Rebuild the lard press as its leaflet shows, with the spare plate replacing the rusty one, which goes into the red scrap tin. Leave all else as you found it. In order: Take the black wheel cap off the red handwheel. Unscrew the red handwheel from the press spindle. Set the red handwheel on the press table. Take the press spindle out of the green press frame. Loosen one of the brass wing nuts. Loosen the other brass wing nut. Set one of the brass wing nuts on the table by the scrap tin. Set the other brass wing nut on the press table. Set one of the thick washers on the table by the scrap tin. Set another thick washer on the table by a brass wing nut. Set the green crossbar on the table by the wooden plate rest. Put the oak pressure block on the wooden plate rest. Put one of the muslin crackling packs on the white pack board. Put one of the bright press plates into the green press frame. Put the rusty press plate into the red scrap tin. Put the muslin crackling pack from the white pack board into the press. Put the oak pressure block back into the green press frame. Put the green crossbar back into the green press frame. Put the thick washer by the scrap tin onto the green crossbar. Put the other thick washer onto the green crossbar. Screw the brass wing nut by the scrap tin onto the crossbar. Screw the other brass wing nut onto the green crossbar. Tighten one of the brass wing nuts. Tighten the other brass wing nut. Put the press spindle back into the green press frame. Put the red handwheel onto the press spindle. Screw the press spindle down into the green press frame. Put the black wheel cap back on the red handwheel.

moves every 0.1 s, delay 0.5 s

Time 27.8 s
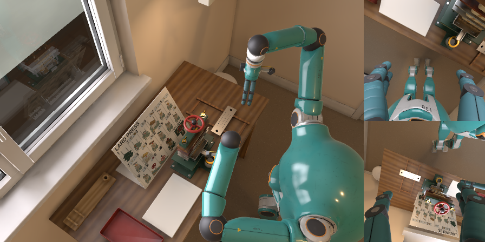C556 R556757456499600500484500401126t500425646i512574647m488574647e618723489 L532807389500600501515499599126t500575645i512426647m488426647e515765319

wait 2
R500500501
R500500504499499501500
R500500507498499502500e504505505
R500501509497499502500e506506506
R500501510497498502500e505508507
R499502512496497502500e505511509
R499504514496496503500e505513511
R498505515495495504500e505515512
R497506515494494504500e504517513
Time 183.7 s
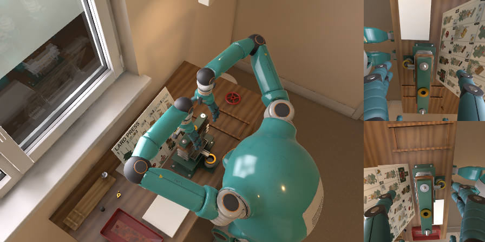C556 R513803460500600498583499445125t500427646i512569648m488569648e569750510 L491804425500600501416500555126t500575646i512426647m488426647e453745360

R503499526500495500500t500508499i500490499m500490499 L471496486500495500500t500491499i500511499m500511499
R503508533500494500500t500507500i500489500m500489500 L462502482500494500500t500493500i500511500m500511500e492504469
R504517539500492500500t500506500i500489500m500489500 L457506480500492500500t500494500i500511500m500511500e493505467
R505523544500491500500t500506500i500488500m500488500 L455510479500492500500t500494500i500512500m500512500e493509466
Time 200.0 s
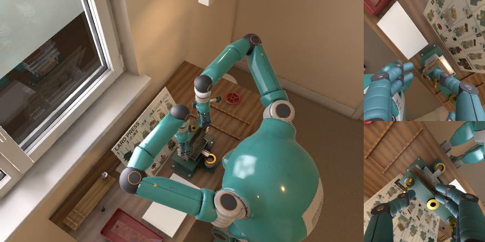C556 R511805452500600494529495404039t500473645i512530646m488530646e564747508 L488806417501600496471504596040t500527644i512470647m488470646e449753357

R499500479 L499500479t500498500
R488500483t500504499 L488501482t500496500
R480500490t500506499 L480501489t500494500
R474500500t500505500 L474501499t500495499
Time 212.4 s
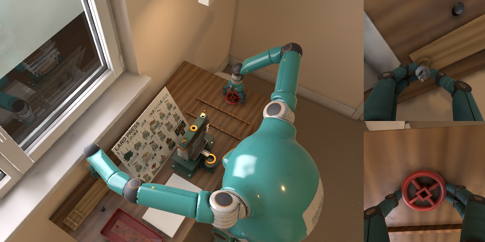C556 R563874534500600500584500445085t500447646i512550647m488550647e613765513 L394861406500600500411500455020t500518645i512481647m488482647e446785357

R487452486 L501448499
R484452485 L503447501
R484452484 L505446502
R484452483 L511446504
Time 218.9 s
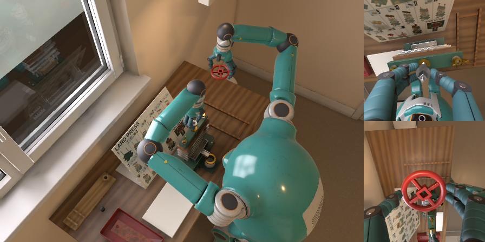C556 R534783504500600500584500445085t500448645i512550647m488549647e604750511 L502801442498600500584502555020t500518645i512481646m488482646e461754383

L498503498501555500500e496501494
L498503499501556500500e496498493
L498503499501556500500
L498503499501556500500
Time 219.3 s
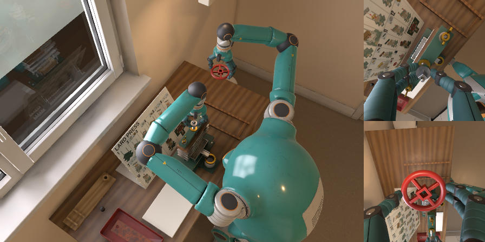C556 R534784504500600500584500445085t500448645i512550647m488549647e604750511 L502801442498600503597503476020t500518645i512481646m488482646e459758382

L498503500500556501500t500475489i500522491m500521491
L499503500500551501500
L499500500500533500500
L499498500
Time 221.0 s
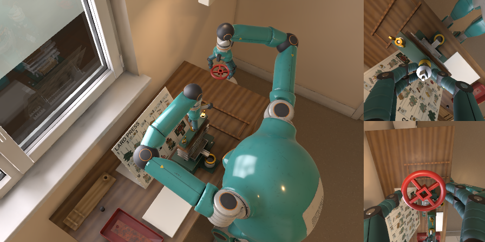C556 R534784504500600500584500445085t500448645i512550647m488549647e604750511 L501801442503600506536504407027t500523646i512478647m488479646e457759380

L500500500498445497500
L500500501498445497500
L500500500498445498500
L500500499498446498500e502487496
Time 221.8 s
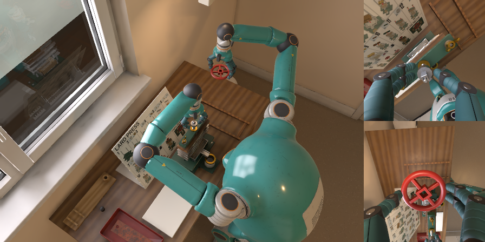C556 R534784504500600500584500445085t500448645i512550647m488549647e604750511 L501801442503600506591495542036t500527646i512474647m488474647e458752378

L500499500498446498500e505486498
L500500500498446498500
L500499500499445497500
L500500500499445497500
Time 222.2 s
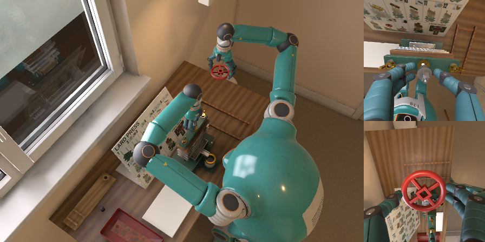C556 R534784504500600500584500445085t500448645i512550647m488549647e604750511 L501801442504600506532493594036t500527646i512474647m488474647e459747376

L499500500498446497500e507485498
L499500500498446497500
L500499500499446497500
L500500500499445497500t500495500i500504500m500504500
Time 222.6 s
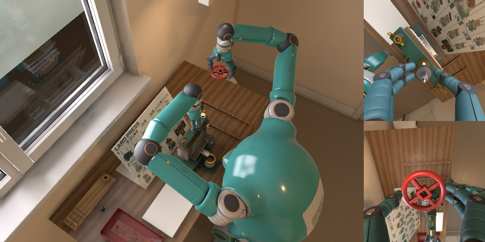C556 R534784504500600500584500445085t500448645i512550647m488549647e604750511 L501801442503600506453496588036t500527646i512474647m488474647e461742375

L500500499498445497500t500494500i500505500m500505500
L500500500498450498500t500494500i500505500m500505500
L500500500499469498500t500494500i500505500m500505500
L500500500500491499500t500494500i500505500m500505500
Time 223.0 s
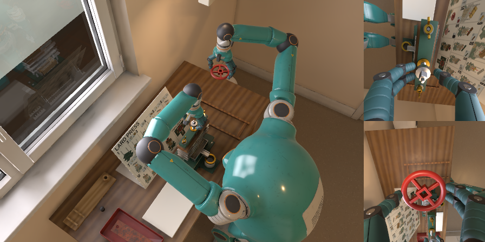C556 R534784504500600500584500445085t500448645i512550647m488549647e604750511 L501801442504600506407501537036t500527646i512474647m488474647e463737374

L500500500500502500500t500500499i500501500m500505500
L500500500500504500500t500497499i500502499m500501500
L500500500500504500500t500487495i500510496m500507497
L500500500500507500500t500478491i500516494m500514495
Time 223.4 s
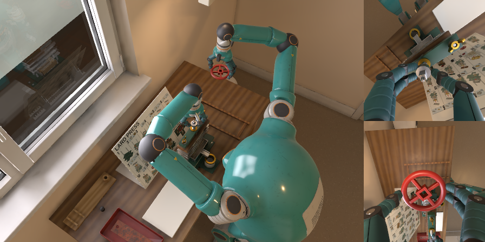C556 R534784504500600500584500445085t500448645i512550647m488549647e604750511 L501801442503600506408505461025t500521646i512479647m488479647e466731373

L500500500500524500500
L500500501500543501500i500516495m500513495
L500500501500552501500
L499500501501554501500t500480491i500517494m500514495e495513505
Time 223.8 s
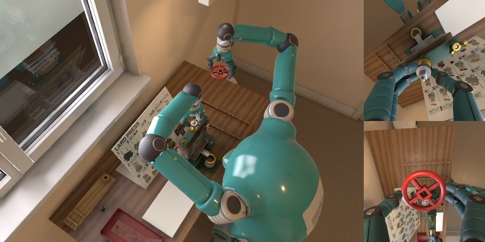C556 R534784504500600500584500445085t500448645i512550647m488549647e604750511 L501801442504600506407506465023t500520646i512480647m488482647e466732373

L499500501501554500500t500481492i500516494m500513495
L499500501501554501500t500480492i500517494m500514495
L499500501501554501500t500478490i500519493m500516494
L499500501501554501500t500475488i500521492m500518493
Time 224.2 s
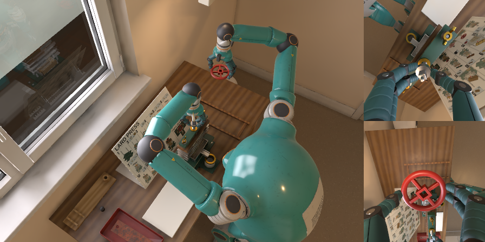C556 R534784504500600500584500445085t500448645i512550647m488549647e604750511 L501801442505600504402505518021t500518645i512480647m488482646e464737375

L498500501501554501500i500523491m500519492
L498500502501554501500t500475487
L498500502501554501500e501507507
L498500502501554501500
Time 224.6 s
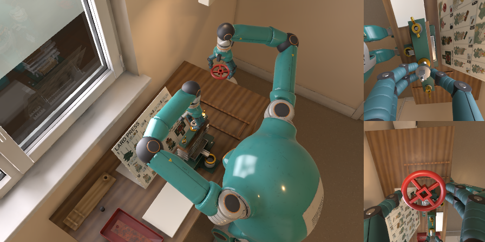C556 R534784504500600500584500445085t500448645i512550647m488549647e604750511 L501801443506600500445503583020t500518645i512480647m488482646e462743378

L498500502501554501500
L498500503502554501500
L499500503502554501500
L499500503502553500500
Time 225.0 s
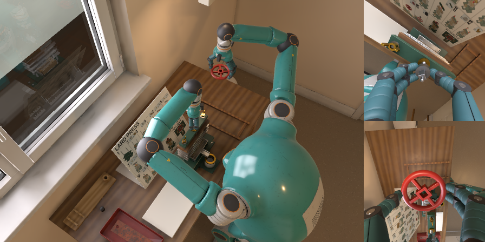C556 R534783504500600500584500445085t500448645i512550647m488549647e604750511 L502801442504600497522502598020t500518645i512480647m488482646e462748381

L499500504501554500500
L499500504502554500500e499505501
L500500504502554500500
L500500504502554500500
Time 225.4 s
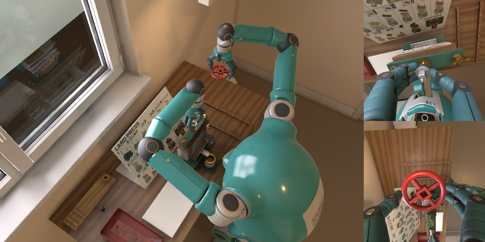C556 R534783504500600500584500445085t500448645i512550647m488549647e604749511 L502802442500600497586502551020t500518645i512480647m488482646e462752383

L501500504501554500500
L501500504501554500500e498504499
L502500503501554500500e498495495
L502500503502555500500i500520492
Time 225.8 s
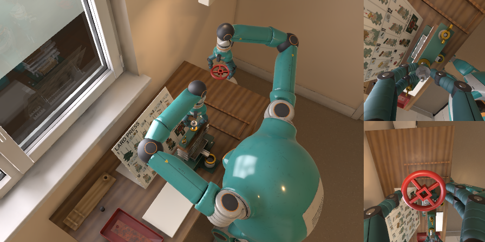C556 R534783504500600500584500445085t500448645i512550647m488549647e604750511 L502802441497600499596503474020t500518645i512481646m488483646e461755383

L502500502501555500500
L502500502501551499500
L503500502501532500500
hold
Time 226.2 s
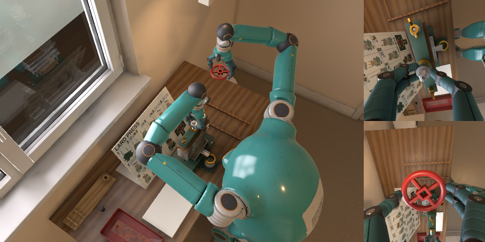C556 R534783504500600500584500445085t500448645i512550647m488549647e604750511 L501802441497600503548504412020t500519645i512481646m488483646e460756382

L504500502500502500500
hold
hold
L503500501501499499500t500480491i500516494m500513495
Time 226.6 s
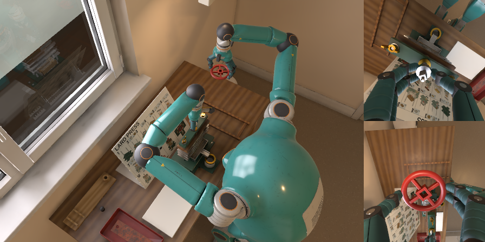C556 R534784504500600500584500445085t500448645i512550647m488549647e604749511 L501802441499600506483505402020t500519645i512481646m488484646e458760381

L502500501501494499500t500493498i500506499m500505499
L502500502501475498500t500501500i500499500m500499500e500494498
L501500501501456498500t500502500i500498500m500498500
L501500501501447497500t500502500i500496500m500496500
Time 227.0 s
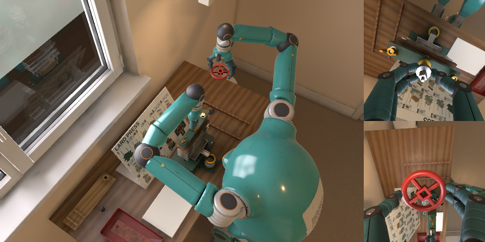C556 R534784504500600500584500445085t500448645i512550647m488549647e604749511 L501802442499600505481505402020t500519645i512481646m488484646e458759381

L501500501501445497500t500503500i500495500m500496500
L500500500501444497500t500504499i500495500m500494500
L500500500500445497500t500504499m500495500e501490497
L500500500500446497500
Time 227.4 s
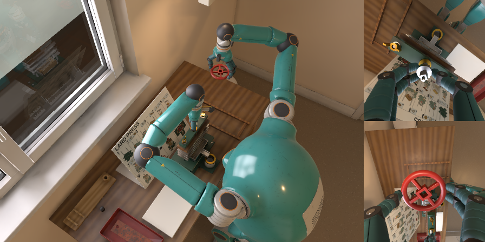C556 R534784504500600500584500445085t500448645i512550647m488549647e604750511 L501802442499600506515506401024t500522646i512480647m488482646e458758380

L499500500501446498500t500501500m500498500
L500500500501446498500
L500500500501446497500e502489497
L500500500501445497500
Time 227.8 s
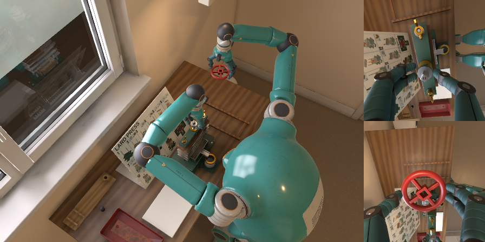C556 R534784504500600500584500445085t500448645i512550647m488549647e604750511 L501802442500600506583504444034t500527645i512475647m488477646e459754380

L500499499500446497500
L500500500500446497500
L499500500501446497500
L500500500501445497500e504487497
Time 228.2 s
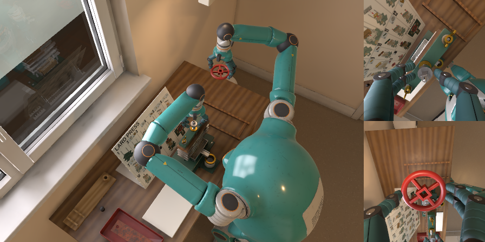C556 R534783504500600500584500445085t500448645i512550647m488549647e604750511 L501802442499600506598499522036t500528645i512474647m488475646e459750378

L500500500501445497500
L500499500501446498500
L500500500500446497500
L500500500500446497500
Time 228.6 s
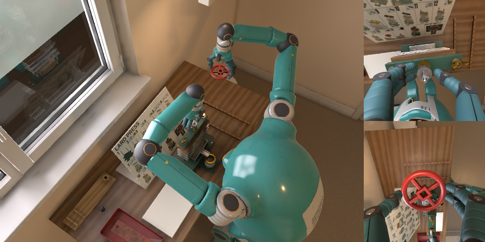C556 R534784504500600500584500445085t500448645i512550647m488549647e604750511 L501802442500600506551495586036t500528645i512474647m488475646e460746377

L500500500501446497500e506486497
L500500500501446498500
L500499500501446497500
L500499500501445497500
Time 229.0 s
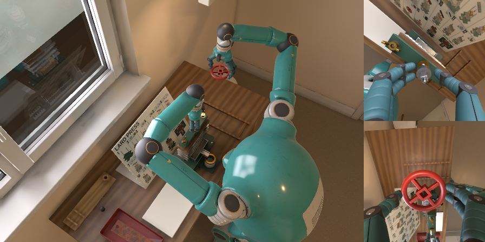C556 R534784504500600500584500445085t500448645i512550647m488549647e604750511 L501802442499600506472494596036t500528645i512474647m488475646e462741376

L499500499500445497500t500497500i500504500m500503500
L500500500500446497500t500496500i500505500m500504500
L500500500501450497500t500496500i500505500e510485498
L500500500501470498500t500496501i500505500m500504501
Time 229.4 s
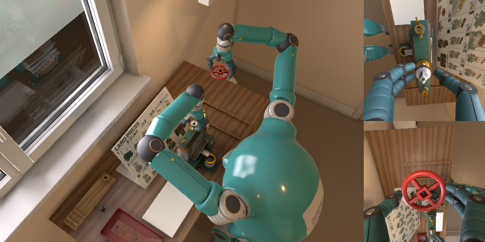C556 R534784504500600500584500445085t500448645i512550647m488549647e604750511 L501802442499600506417496555036t500528645i512474647m488475646e464737375

L500499500500491499500t500496501i500505500m500504501
L499500500500502500500t500495500i500500499m500504500
L499500500500504500500t500494500m500506500
L500500500500504500500t500498499i500503499m500501499
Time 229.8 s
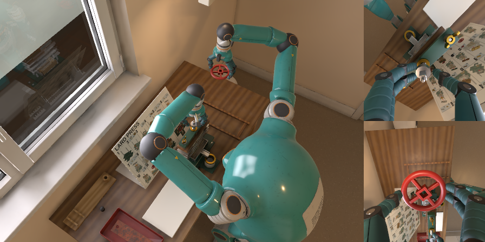C556 R534784504500600500584500445085t500448645i512550647m488549647e604750511 L501802442499600506405501469029t500524645i512478647m488478646e468730374

L500500500500507500500t500490496i500512497m500508497
L500500500500524501500t500482492i500518495m500514494
L499500499500543501500t500481492m500515495
L498500499500552500500
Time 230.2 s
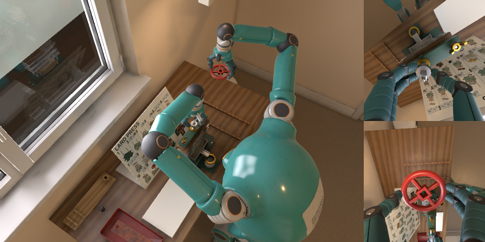C556 R534784504500600500584500445085t500448645i512550647m488549647e604750511 L501802442500600506407502463024t500521646i512479647m488481647e468729374

L498500499500554500500t500481492i500517494m500514495
L497500499500554501500t500479490i500520493m500517493
L497500500500554501500t500476488i500522491m500519492e494513503
L496500500500554501500t500475488i500523491m500520492
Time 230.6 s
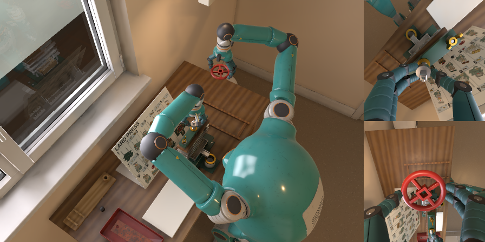C556 R534784505500600500584500445085t500448645i512550647m488549647e604750511 L501802442501600506400501498021t500519645i512480647m488483646e466732374

L496500500501554501500
L495500500501553501500t500476488
L495500501501554501500
L495500502501554501500
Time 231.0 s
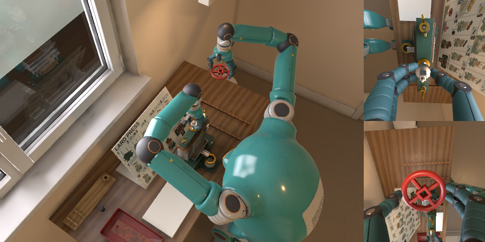C556 R535783505500600500584500445085t500448645i512550647m488549647e604750511 L501802442505600504429501571020t500518645i512480647m488483646e462740375

L495500502501553501500
L495500503501553501500e501507506
L495500503501554501500
L495500504502554501500
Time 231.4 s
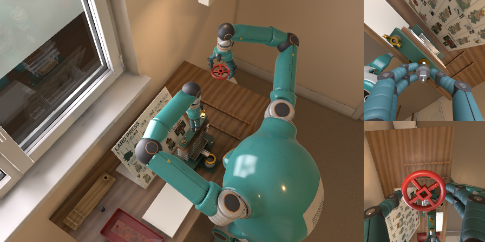C556 R535784504500600500584500445085t500448645i512550647m488549647e604749511 L502802442506600501503499600020t500518645i512480647m488483646e461746378

L496500505502553501500
L497500505502553501500
L497500505501554500500
L498500506501553500500i500520492m500518492
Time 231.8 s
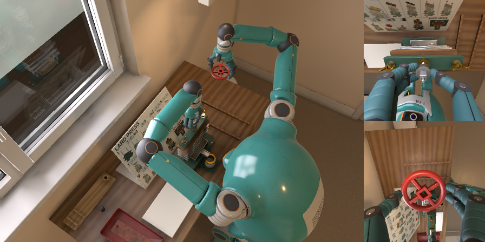C556 R535783504500600500584500445085t500448645i512550647m488549647e604750511 L502802442504600497574499567020t500519645i512481646m488483646e461750381

L499500506501553500500e501504503
L500500505502554500500
L501500505502554500500e500497499
L501500504501554500500e500495498
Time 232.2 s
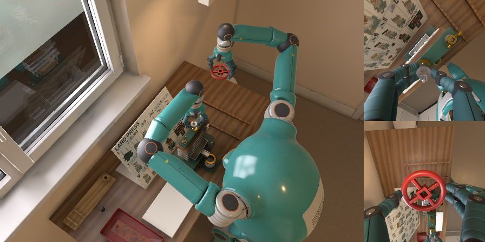C556 R534783504500600500584500445085t500448645i512550647m488549647e604749511 L502802442500600496600499492020t500520645i512482646m488484646e461755383

L502500504501554500500e500498499
L502500503501554500500
L502500502501550500500t500473487m500516493
L502500502501532500500
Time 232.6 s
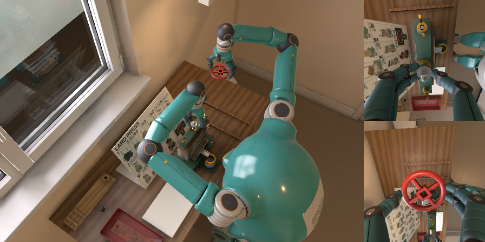C556 R534783504500600500584500445085t500448645i512550647m488549647e604750511 L501803442497600498564500423020t500520645i512482646m488485646e461756383

hold
hold
hold
L502500501500499500500t500486495i500510497m500508497
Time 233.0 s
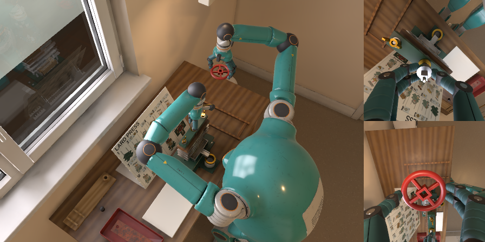C556 R534784504500600500584500445085t500448645i512550647m488549647e604750511 L501803442496600502491501400020t500520645i512482646m488485646e460757383

L502500501501494500500t500500501i500501500m500501500
L501500501501475499500t500502500i500499500m500499500
L501500500502456499500t500502500i500497500m500498500
L501501500502447499500t500502499i500496500m500496500
L500500500502446499500t500504499i500494500m500492500
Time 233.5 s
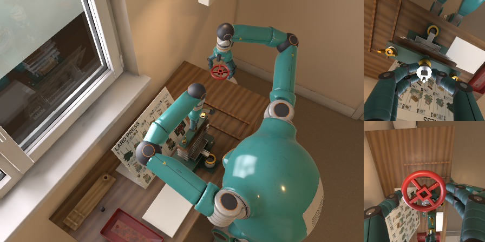C556 R534783504500600500584500445085t500448645i512550647m488549647e604750511 L501803442496600502481502402020t500520645i512482646m488485646e460757382

L500500500502445499500t500505499m500492500e501490497
L500500500502445499500t500503500
L500500500503446499500t500500501i500498500
L500499500503445499500t500499500m500499500
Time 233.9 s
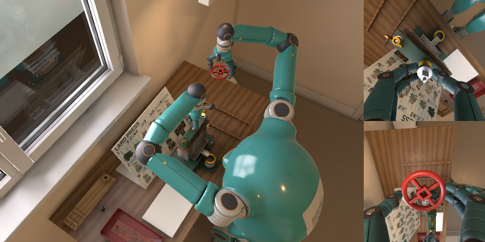C556 R534784504500600500584500445085t500448645i512550647m488549647e604750511 L501803442497600503535504406027t500524646i512479647m488482646e460756382

L500500499502446499500t500499500
L500500500502446499500e502488497
L500500500502445499500
L500500500502445499500
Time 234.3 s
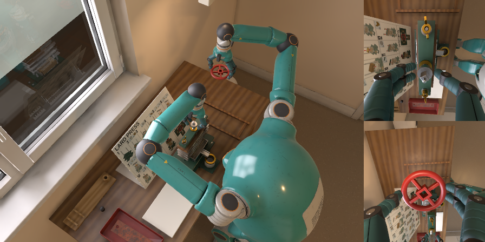C556 R534784504500600500584500445085t500448645i512550647m488549647e604750511 L501803442497600503588504453037t500528645i512475647m488474646e460753381

L499500500502446499500
L500499500502446499500e504487497
L500500500502445499500
L500500500503446499500
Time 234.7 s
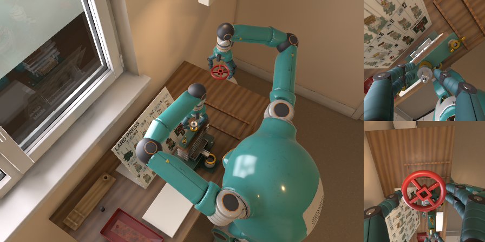C556 R534783504500600500584500445085t500448645i512550647m488549647e604750511 L501803442496600503591502541036t500527645i512474647m488474646e461747380

L500500500503446499500
L500499500502446499500
L500499500502446499500e507486498
L500500500502446499500
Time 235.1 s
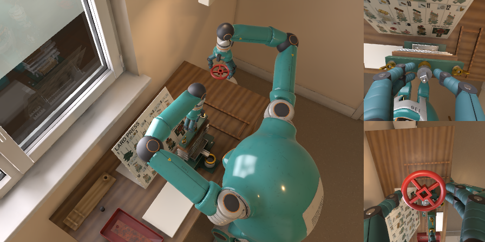C556 R534783504500600500584500445085t500448645i512550647m488549647e604749511 L501803442496600502532499595036t500527645i512474647m488474646e463743379

L500500500502446499500
L499500500503445499500
L499500499503445499500e507485495
L500500500502446499500t500496500i500504500m500504500
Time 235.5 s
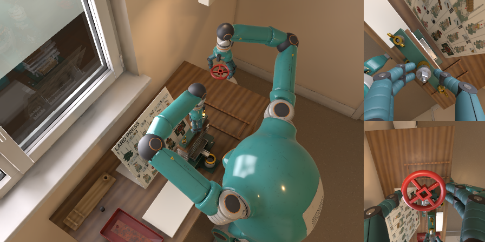C556 R534784504500600500584500445085t500448645i512550647m488549647e604750511 L501803442496600503454496589036t500527645i512474647m488474646e465738378

L500499500502446498500t500495500i500505500
L500500500502450499500t500495500i500505500m500504500
L500500500502469499500t500495500i500505500m500504500
L500500500501491500500t500495500i500501500m500504500
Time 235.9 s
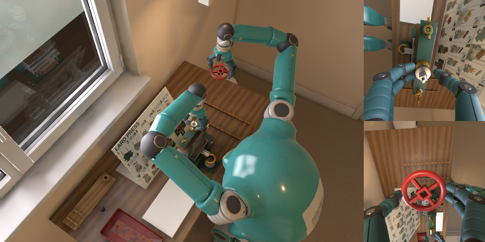C556 R534784504500600500584500445085t500448645i512550647m488549647e604750511 L501803442496600503404495527036t500527645i512474647m488474646e468732377

L499500500500501500500t500501500i500499500m500504500
L500500500500504500500t500501500m500504501
L500500500500504500500t500494498i500506498m500503499
L500500500500507500500t500484494i500513496m500510496
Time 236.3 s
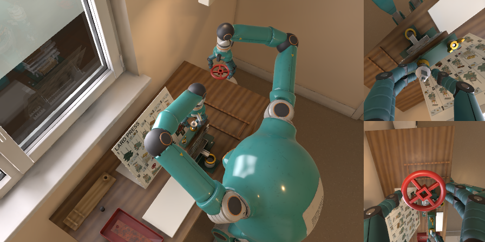C556 R534784504500600500584500445085t500448645i512550647m488549647e604750511 L501803442497600503408498462026t500522645i512479647m488478646e471727376

L500500499500524500500t500480492i500516495m500513495
L500500499500543500500e491509497
L499500498500553500500t500481492i500516495m500513495
L499500498500554501500t500479491i500519494m500516494
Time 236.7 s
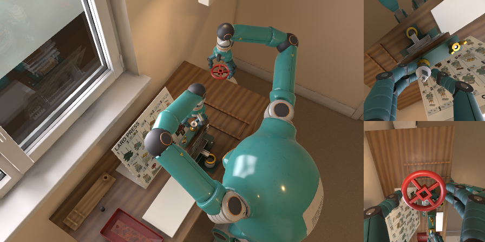C556 R534784504500600500584500445085t500448645i512550647m488549647e604750511 L501803442497600503407498464026t500522646i512478647m488481647e471727376

L498500497500554501500t500477489i500520492m500518493
L498500497500554501500t500476488i500521492m500519492
L497500497500555501500
L496500497500555501500e492514500
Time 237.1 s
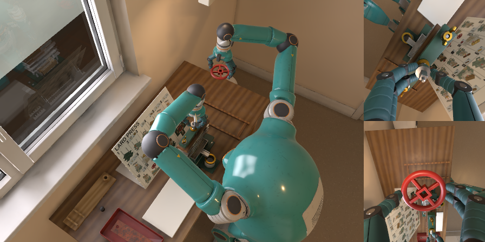C556 R534784505500600500584500445085t500448645i512550647m488549647e604750511 L501803442499600505402498518021t500518645i512479646m488482646e467731375

L495500497500554501500e493513500
L494500498500555501500e494513501
L494500499500554501500
L493500499500554501500
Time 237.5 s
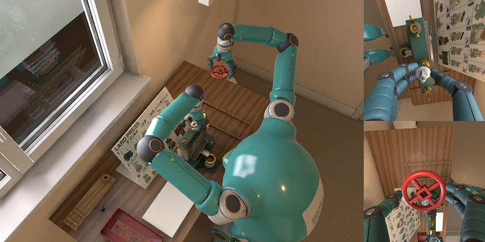C556 R534784505500600500584500445085t500448645i512550647m488549647e604750511 L502803442502600506445496583020t500518645i512480646m488482646e462739375

L493500500500554501500
L493500501501553501500t500474488i500519493m500517493
L493500502501553501500
L493500503501553501500e500509505
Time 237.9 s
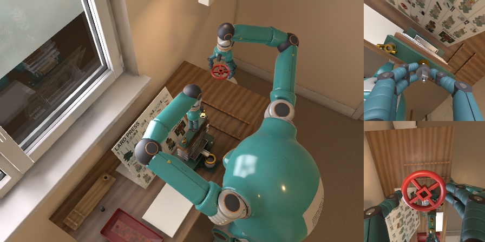C556 R535784505500600500584500445085t500448645i512550647m488549647e604750511 L502803442506600504523495597020t500519645i512481646m488483646e460745376

L494500503501554501500e502507507
L495500504501554501500e501507505
L495500504501554501500
L496500504501554501500
